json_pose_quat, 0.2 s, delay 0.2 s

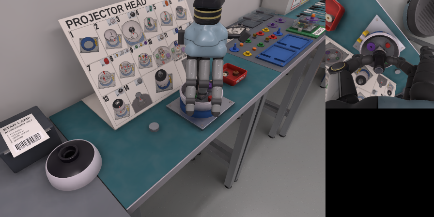R 555 -379 82, 0 0 -100, -55 84 0, 31, tips 0 -29 157, 30 112 167, 0 26 160, -30 112 167. Camera 313 72 439, 49 -57 -66, -78 -62 -4
{"arm": {"position": [0.555, -0.379, 0.082], "rotation": [0.001, 0.285, -0.959, 0.002], "gripper": 0.031, "thumb": [0.000, -0.029, 0.157], "index": [0.030, 0.112, 0.167], "middle": [0.000, 0.026, 0.160], "ring": [-0.030, 0.112, 0.167]}}

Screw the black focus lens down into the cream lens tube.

{"arm": {"position": [0.555, -0.380, 0.082], "rotation": [0.001, -0.069, -0.998, 0.002], "gripper": 0.017, "thumb": [0.000, -0.025, 0.156], "index": [0.030, 0.100, 0.174], "middle": [0.000, 0.020, 0.157], "ring": [-0.030, 0.100, 0.175]}}
